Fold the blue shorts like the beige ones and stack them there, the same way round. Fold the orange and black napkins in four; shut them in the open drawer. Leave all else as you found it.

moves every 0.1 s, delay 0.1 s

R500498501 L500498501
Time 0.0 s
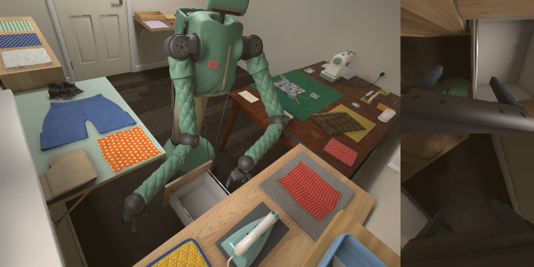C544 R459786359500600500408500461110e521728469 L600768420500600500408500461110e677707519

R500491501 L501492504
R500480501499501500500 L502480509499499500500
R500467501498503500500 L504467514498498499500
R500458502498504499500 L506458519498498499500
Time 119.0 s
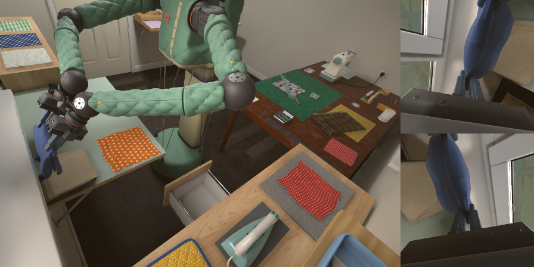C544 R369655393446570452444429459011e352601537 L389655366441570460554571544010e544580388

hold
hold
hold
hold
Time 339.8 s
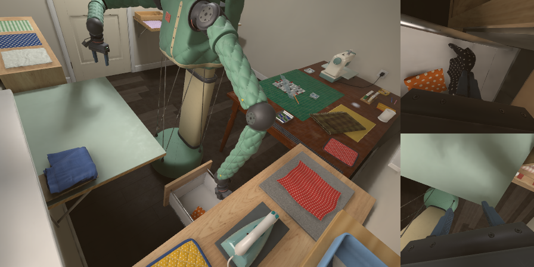C544 R370667556501600501404500530066e340609679 L588792392531587461553451431002e582619408

L501500500
hold
hold
L499502501
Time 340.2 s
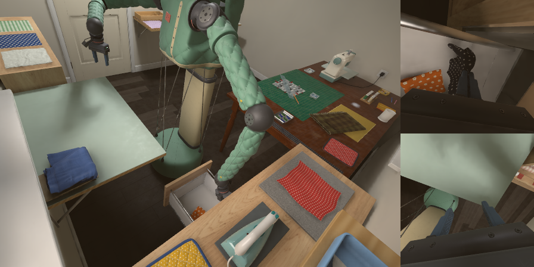C544 R370667557500600500404500530066e340609679 L589794391531587461553450432002e582621408

L498505503
L497509505
L496510506
L495511507
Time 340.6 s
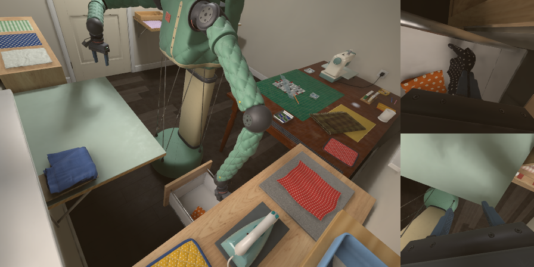C544 R370667556501600501404500530066e340609679 L588796392531587461553450432002e580623409

L495510508e487513501
L495509508
L493509509
L494509510
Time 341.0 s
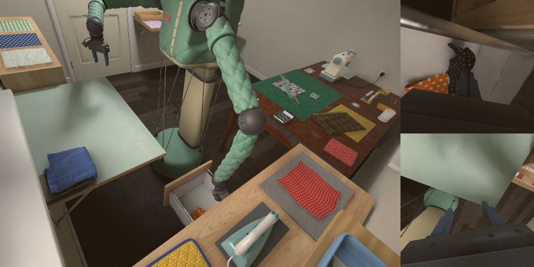C544 R370667556500600500404500530066e340609679 L586801394531587461553450432002e576628409

L494507510
L493507510
L492508510
L493508509
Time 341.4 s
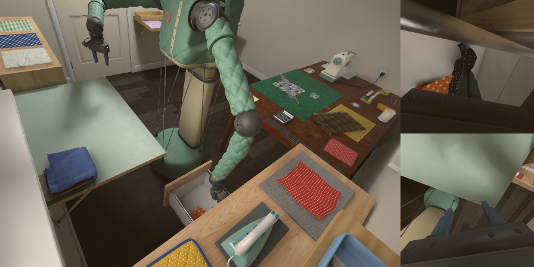C544 R370667556500600500404500530066e340609679 L583805398531587461553450432002e574633411

L493508510
L493508511
L493508510
L494508509
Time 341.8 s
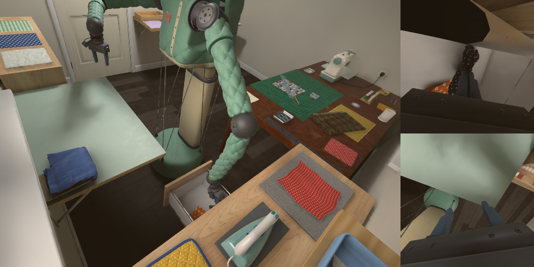C544 R370667556501600501404500530066e340609679 L579810402531587461553450432002e571637412

L493508510
L493508510
L493508510
L494508510
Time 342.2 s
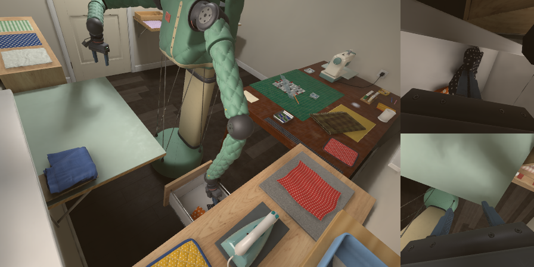C544 R370667556501600500404500530066e340609679 L577814406531587461553450432002e568641414

L494508510
L494508509
L493508510
L493508510
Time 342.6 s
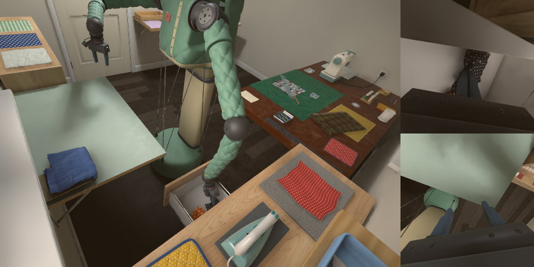C544 R370667556501600500404500530066e340609679 L574818410531587461553450432002e566646416

L493508510500500500500
L495506507
L496504505
L498501503
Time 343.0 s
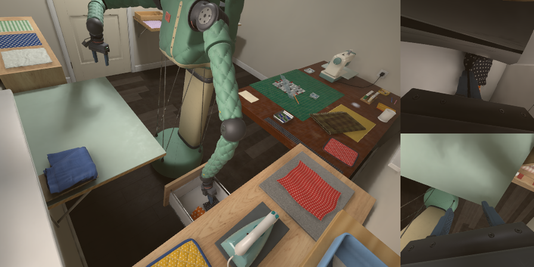C544 R370667556501600500404500530066e340609679 L571821413531587461553450431002e563650418

hold
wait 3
L500498501500500500519
hold
hold
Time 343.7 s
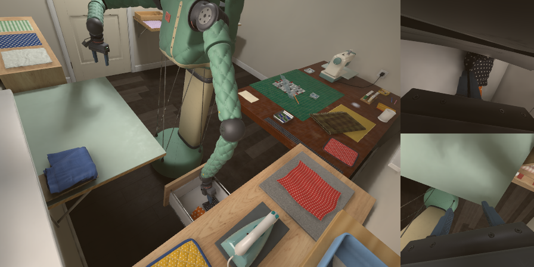C544 R370667557501600500404500530066e340609679 L570822414531587461553450431002e563650418

L500499500500500501500
hold
L500498501
hold
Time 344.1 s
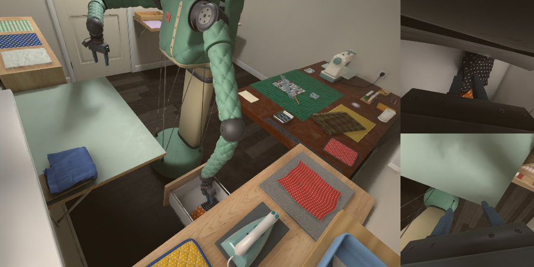C544 R370667557501600500404500530066e340609679 L570822414530587461554451431021e563650418

hold
L500498500501500500500
hold
L501498501500500500500
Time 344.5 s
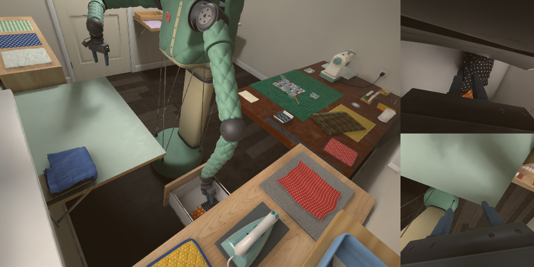C544 R370667557501600500404500530066e340609679 L570822414530587462554451431021e563650418

hold
hold
hold
L497495503501500501500
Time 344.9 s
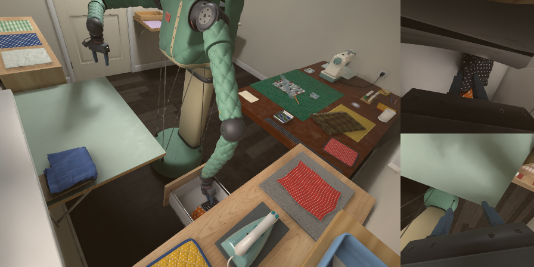C544 R370667557501600500404500530066e340609679 L570822414530587462554452431021e563650418

L495490506502500502500
L494485507503500502500
L495483506503500503500
L496481503505500504500
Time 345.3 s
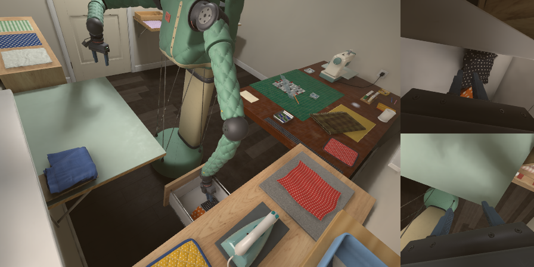C544 R370667556501600500404500530066e340609679 L568818416528589465555455429021e565646416

L498481502506500505500
L499480500507500506500
L499480500507500506500
L499480500507500505500
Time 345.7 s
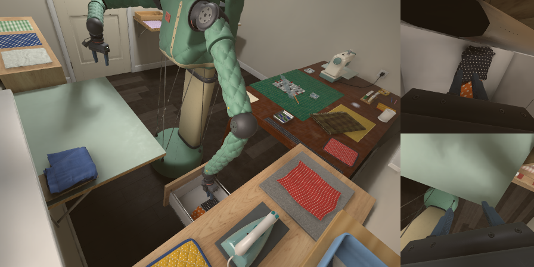C544 R370667556501600500404500530066e340609679 L567810417521594473558466426021e571637412

L499480500506500504500
L500480499505500504500
L499479498505500504500
L501480497505500504500
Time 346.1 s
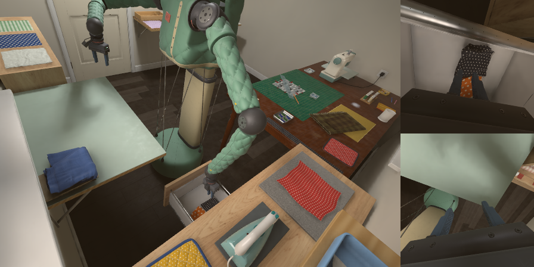C544 R370667556501600501404500530066e340609679 L567802416515597480560475424021e577627409

L501481497505500504500
L501484498505500504500
L501487498
L500493499501500501500
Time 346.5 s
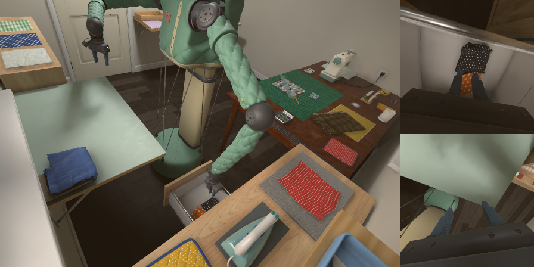C544 R370667556500600501404500530066e340609679 L567795415510599487561484422021e582618407

hold
hold
L500489501500500500496
L499479501499500499500
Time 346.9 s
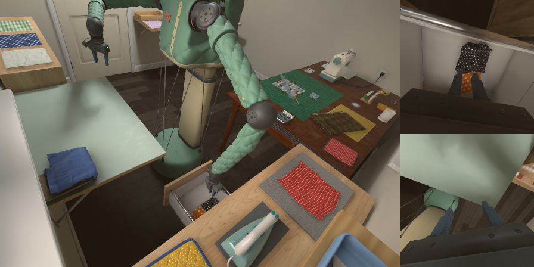C544 R370667556501600501404500530066e340609679 L567794415509599488561485422021e582617407

L497469502
L494465503498500499496e516475499
L493464503498500498500e517474500
L492468504498500498496
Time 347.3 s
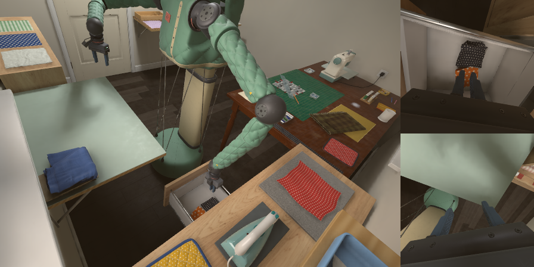C544 R370667556501600500404500530066e340609679 L566782415511598486561482422013e588608406

L491470504498500498500
L490474505497500498497
L487476507496500497500
L485478510494499496497
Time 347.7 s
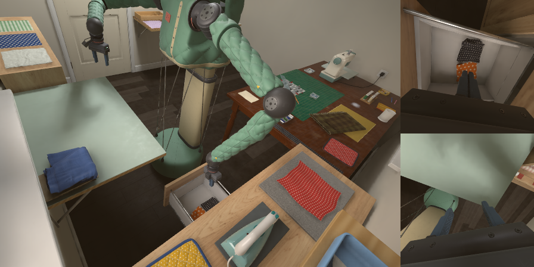C544 R370667556501600501404500530066e340609679 L561770417514597482560477423002e593599407

L480478514493500495500
L478479517493500495500
L475481519493500495500
L476486520494500495500
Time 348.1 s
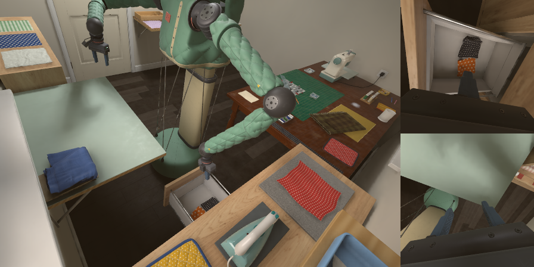C544 R370667557501600501404500530066e340609679 L553762422521594473558466426000e593599406

L475490520494500495500
L475494520493500495500
L475497520492500494500e469527494
L474499522492500494500e463530494
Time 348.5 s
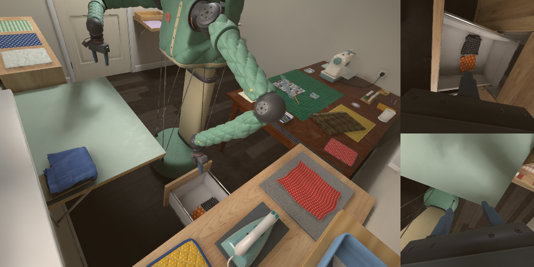C544 R370667556501600501404500530066e340609679 L542758430528590465555455430000e586605405

L472501522492500494500
L473502522492500494500
L476503521493500494500
L478504520493500494500
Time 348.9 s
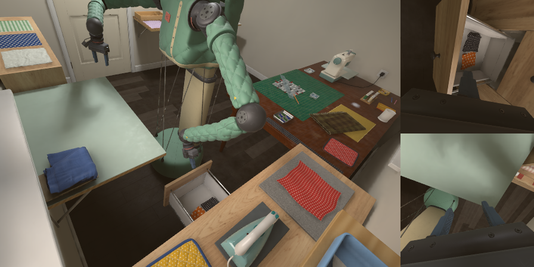C544 R369667556501600501404500530066e340609679 L531759439535582455551443435000e571618403

L482507516492500494500
L485511513492500494500
L488518512492500494500
L490526510492500494500
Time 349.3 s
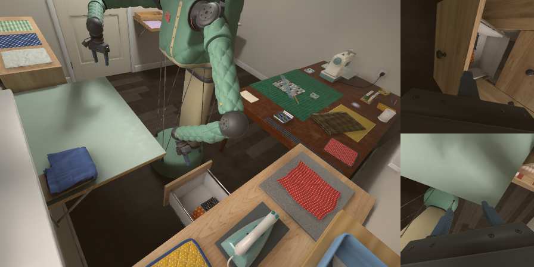C544 R369667557501600500404500530066e340609679 L523763445542574447545432442000e558632405

L493531507492500495500
L496532504493500495500
L500531500494500495500e475528516
L504528495495500496500e480522513
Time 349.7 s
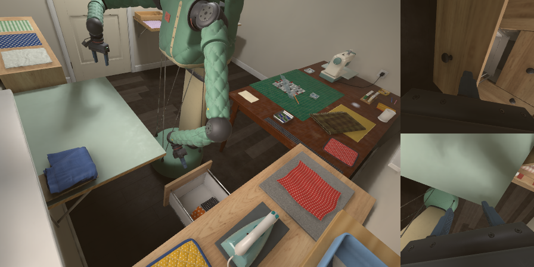C544 R369667557501600500404500530066e340609679 L521777447548564440539423450000e545647412

L506522492496500498500
L507516492497500498500
R501498500 L505508495
hold
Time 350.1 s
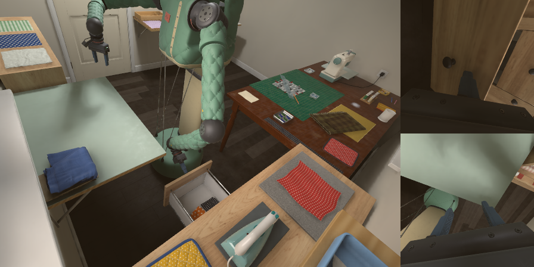C544 R369667557501600500404500530066e340609679 L523785444551558436536419454000e540654416

hold
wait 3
L502500500
hold
hold
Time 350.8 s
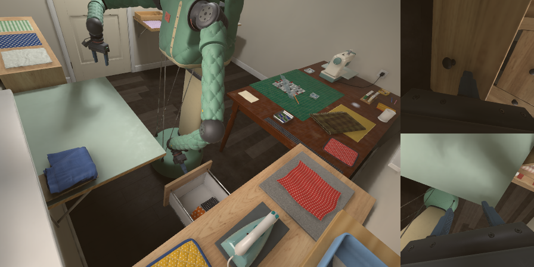C544 R369667557501600500404500530066e340609679 L523786444550558436536419454000e540654416

hold
L503499497
L505499494
L506499492
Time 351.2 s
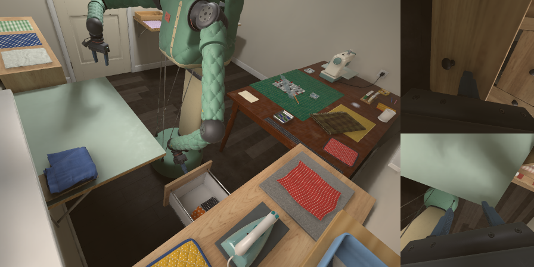C544 R369667557501600500404500530066e340609679 L524786443551558436536419454000e540654416

L506499492
L507499492
L506499493
L507499492
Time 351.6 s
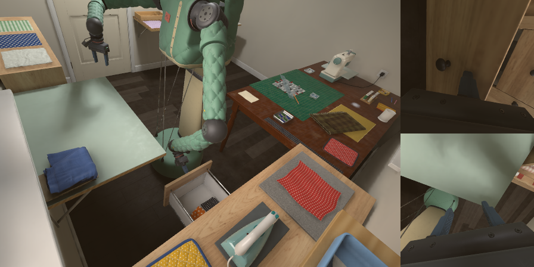C544 R369667557501600500404500530066e340609679 L526786440550558436536419454000e542652415

L510499488
L513499483
L516499480
L518499477
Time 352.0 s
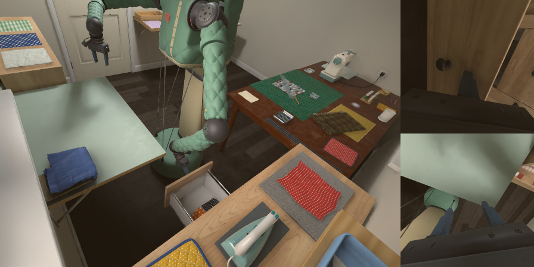C544 R369667557501600500404501530066e340609679 L528786438550560437536420453000e544651414

L519499476
L520499475
L521499473
L523499471
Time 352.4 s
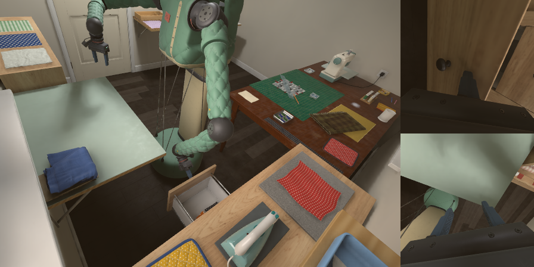C544 R369667557501600500404500530066e340609679 L534786431550560437536420453000e548648413

L523500470
L524500469e508489494
L524500470
L523500470
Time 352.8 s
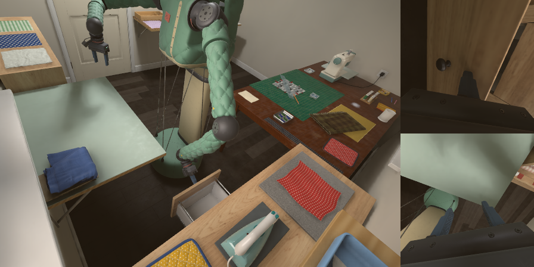C544 R369667557501600500404500530066e340609679 L541786421550559437536420453000e552643411

L524500469
L524500469
L524500469
L524500470
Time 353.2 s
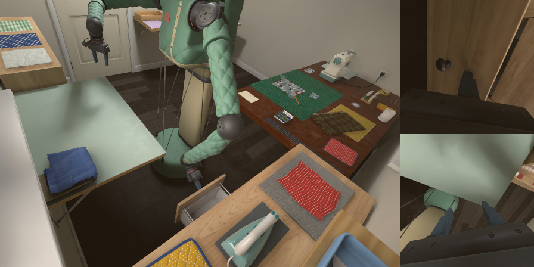C544 R369667557501600500404501530066e340609679 L548786412550559437536419453000e557639409

L524500470
L524500469
L524500469
L523500470e505492498
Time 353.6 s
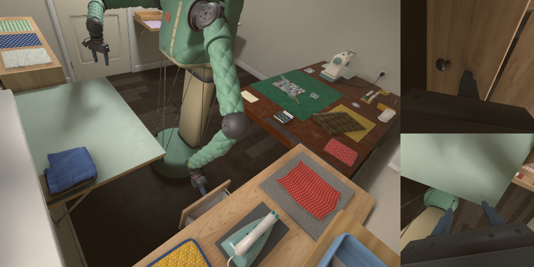C544 R369667557501600500404501530066e340609679 L556786402550559437536419453000e561636408

L523500470e504493498
L523500471e505494498
L522500471e506495499
L521500473e505496499
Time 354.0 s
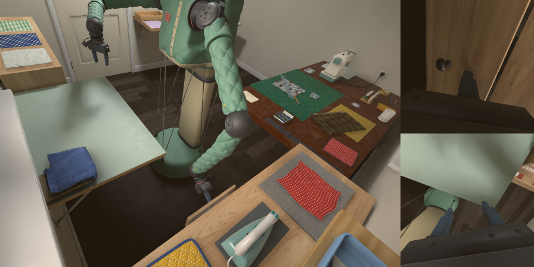C544 R369667557501600500404501530066e340609679 L563786393550559437536419453000e564633407

L521500474e504497500
L519500476e503497500
L518500477
L517500478
